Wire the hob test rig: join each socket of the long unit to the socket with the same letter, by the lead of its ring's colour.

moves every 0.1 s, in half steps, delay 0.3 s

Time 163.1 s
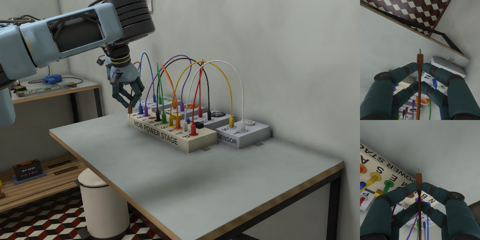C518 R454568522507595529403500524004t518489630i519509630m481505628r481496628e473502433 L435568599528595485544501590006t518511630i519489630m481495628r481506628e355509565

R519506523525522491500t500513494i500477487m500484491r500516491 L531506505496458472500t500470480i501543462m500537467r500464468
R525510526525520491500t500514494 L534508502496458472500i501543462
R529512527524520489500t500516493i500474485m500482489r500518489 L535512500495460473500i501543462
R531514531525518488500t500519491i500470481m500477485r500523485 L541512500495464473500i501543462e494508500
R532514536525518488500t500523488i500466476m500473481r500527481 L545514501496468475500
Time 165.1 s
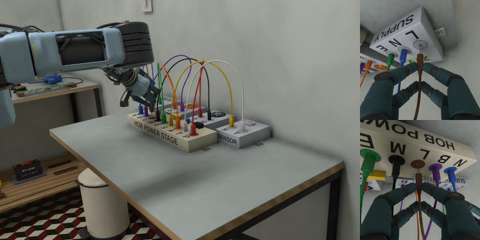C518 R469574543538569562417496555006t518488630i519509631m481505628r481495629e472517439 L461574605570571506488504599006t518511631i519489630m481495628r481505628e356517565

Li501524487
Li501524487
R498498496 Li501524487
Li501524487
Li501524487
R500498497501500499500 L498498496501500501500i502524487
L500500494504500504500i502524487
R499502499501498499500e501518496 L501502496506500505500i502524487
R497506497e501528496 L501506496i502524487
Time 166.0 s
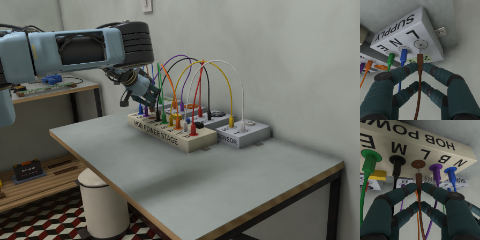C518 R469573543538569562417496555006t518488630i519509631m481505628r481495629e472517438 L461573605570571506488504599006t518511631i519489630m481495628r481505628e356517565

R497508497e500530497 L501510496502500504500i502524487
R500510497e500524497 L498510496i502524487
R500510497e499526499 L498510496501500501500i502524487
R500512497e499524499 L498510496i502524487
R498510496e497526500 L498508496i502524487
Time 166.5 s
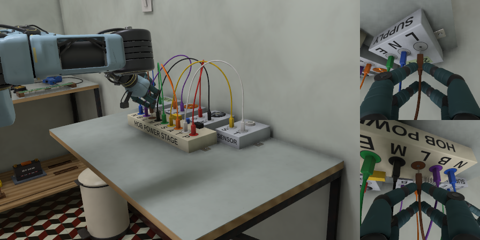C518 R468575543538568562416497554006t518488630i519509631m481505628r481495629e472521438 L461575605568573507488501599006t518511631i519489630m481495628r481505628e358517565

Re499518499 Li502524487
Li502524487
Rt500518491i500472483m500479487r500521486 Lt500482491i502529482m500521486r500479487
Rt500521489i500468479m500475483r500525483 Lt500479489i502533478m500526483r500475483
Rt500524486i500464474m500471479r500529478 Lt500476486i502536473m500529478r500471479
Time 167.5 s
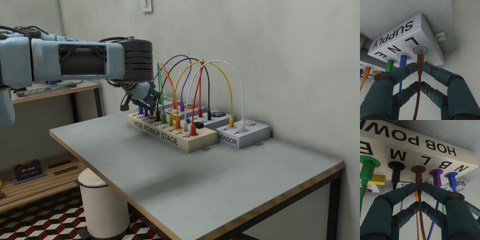C518 R468576543538568562416497554005t518489629i519509630m481505628r481495628e472525437 L461577605568573508488500599005t518510630i519490630m481495628r481505628e358517565

R503502500497500503500 L501500499497500503500t501471481i501542463m500535469r500465469
R503504503496500504500 L503504500496500504500t501476486i502537472m500530477r500471478
R503508503495502506500 L503508500t501474485i502539469m500532475r500469475
R503514503 L503514500497500503500t500472482i501542464m500535470r500465470
R504522501 L503522500t500470481i501543462m500536468r500464468
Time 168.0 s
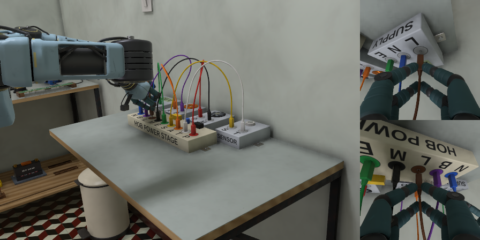C518 R468577543537569562416496554004t518489629i519509630m481505628r481495628e472525437 L461577605567574507488501599005t518510630i519490630m481496628r481505628e359518564

R506528503 L504524501i501543462
R506528503 L506528500i501543462
R506528503 L506528500i501543462
Li501543462
Li501543462
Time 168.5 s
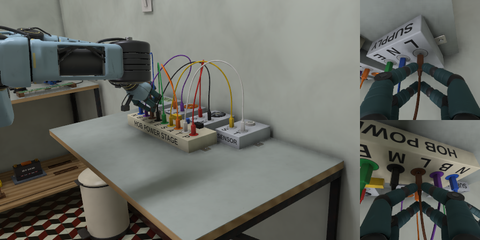C518 R469579543536571561417496555004t518489629i519509630m481505628r481495628e471526439 L461579605566575506488502599004t518510630i519490630m481496628r481505628e362520563

Lt501469479i500542464
hold
hold
R504514504t501528483i500459465m500466471r500535470 L504514501t501480489i500529482m500525483r500475483
R504510504t501518491i500471481m500478485r500522485 L504510501t500497499i500506498m500505498r500495498
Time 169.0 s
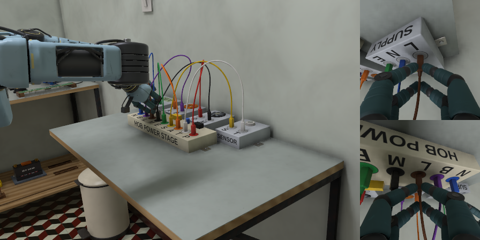C518 R469580543536571560417496555004t517489629i519509630m481505628r481495628e471527439 L461580605566575506488502599004t518510630i519490630m481496628r481505628e362520563

R504506504t501502499i500495496m500500499r500500499 L506508500t500502500i500498500m500498500r500502500
R503504500t501492502i500509501m500514503r500486503 L501504499t500501500i500499500m500499500r500501500
R492502485t501491502i500512501m500515503r500483503e508490488 L483500498t500502500i500498500m500498500r500502500
R477494463t501490502i500512501r500483502e513490480 L456488495t500504500i500497500m500495500r500505500
R464476439500498500500t501490502i500506500m500508501r500487501e523480464 L430468490t500508501i500493500m500491501r500509501
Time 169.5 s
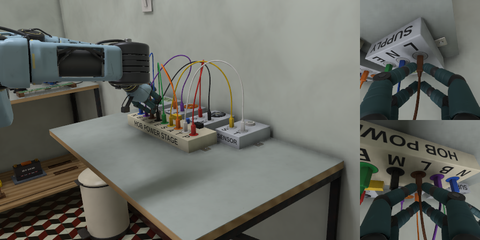C518 R469580544536572560417496555008t518487629i519511630m481508629r481492629e471527439 L462581605566575506488503599009t518512630i519487630m481493629r481507629e362520563

R455454428499494501500i500501500r500491500e527490451 L417448486500504500500t501506501m500490502r500510502
R452446431493482502500t499500500m500501500e525492450 L420442486500516506500m500492502r500508502
R455452442485470502500t500503500r500502500e520488458 L429450491502526510500i500499500m500495501r500505501
R463462455480462504500r500506500e516480465 L443462494503534514500t500501500
R470470461477458504500t500494500i500508500m500508500r500498500e513472471 L452470493502538515500t500506500i500495500m500493500r500507500
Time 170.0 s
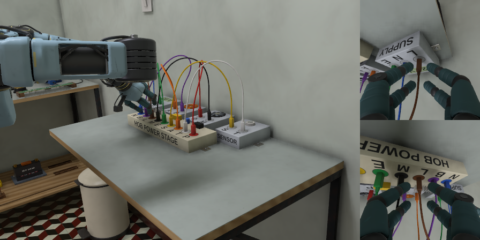C518 R462574533534572560415496552028t519477631i519521631m481521631r481474631e475524431 L449575604566575505490502600023t518519631i519480631m481483631r481517630e347515566

R473470459477456504500t500491500i500510500m500510500r500494500e514466467 L453470483503538517500t500511500i500490500m500489500r500511500
R477468448477454504500 L445468471503538517500t500509500
R486464424480454504500 L437462444505538515500
R498462400480456504500 L432460420505536515500
R511464379485458502500 L434462398503534514500
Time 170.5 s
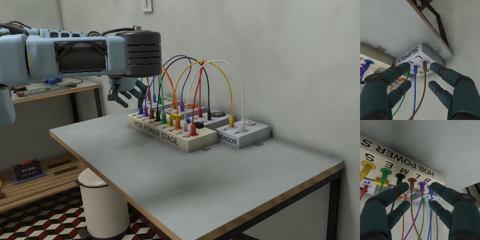C518 R456568525517581556404500529039t519472631i519527631m481527631r481473631e478520425 L439569602558581492513500599037t519527631i519474631m481474631r481525631e342513566

R522466368486462501500 L439466383502530513500
R532470363489466500500 L445470375502526510500
R538472363489470500500 L451472370502524510500
R542476364490474502500 L454476370502522510500
R545478364492476500500 L459478368500520508500
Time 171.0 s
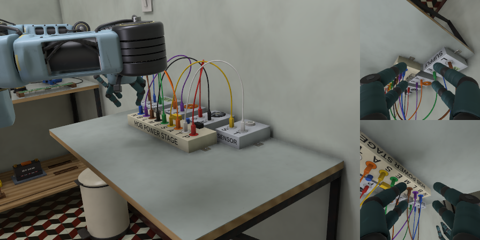C518 R457561500499588548400501497044t519470631i519530631m481530631r481470631e482515401 L424561582546587482538499593044t519530631i519470631m481470631r481530631e327511564

R545480367493478502500 L460478370502518507500e467498488
R544482371494478500500 L461480371500516506500e471496490
R540484384494482500500 L466484384502512504500
R536486400496484499500 L472486401500510503500
R530490424 L477490424500508503500
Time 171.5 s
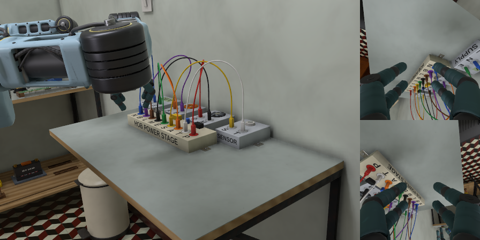C518 R466556472491590543402500479044t519470631i519530631m481530631r481470631e475515373 L415556555538590478550500587044t519530631i519470631m481470631r481530631e318511562

R521492445497492500500 L484492444
R512496467 L490496466499504501500
hold
L497500494499502501500
hold
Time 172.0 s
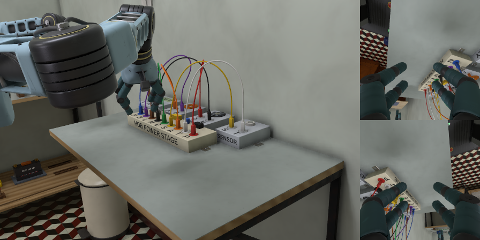C518 R472554457488591541404500471044t519470631i519530631m481530631r481470631e466515360 L411554539536591477554500584044t519530631i519470631m481470631r481530631e315511561

hold
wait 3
R499500501 L499500501
hold
hold
hold
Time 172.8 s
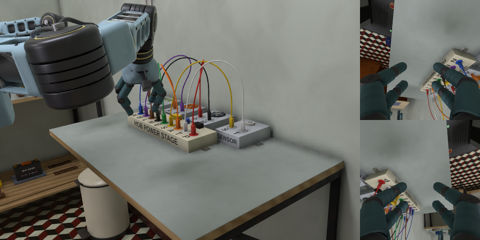C518 R472554456488591540404500471044t519470631i519530631m481530631r481470631e466515359 L411554538535591476555501584044t519530631i519470631m481470631r481530631e316511561

hold
hold
hold
hold
hold
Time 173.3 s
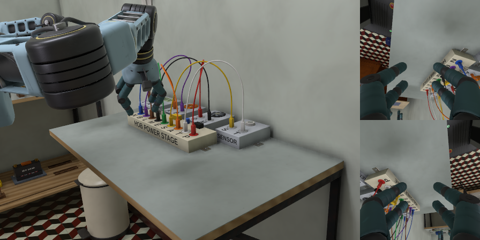C518 R472554456488591540404500471044t519470631i519530631m481530631r481470631e466515360 L411554539535591476555501584044t519530631i519470631m481470631r481530631e316511561

hold
hold
hold
hold
hold
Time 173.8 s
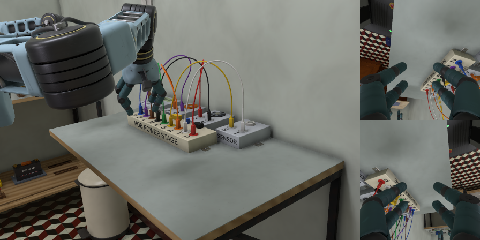C518 R472554456488591540404500471044t519470631i519530631m481530631r481470631e466515360 L411554539535591476555501584044t519530631i519470631m481470631r481530631e316511561

done
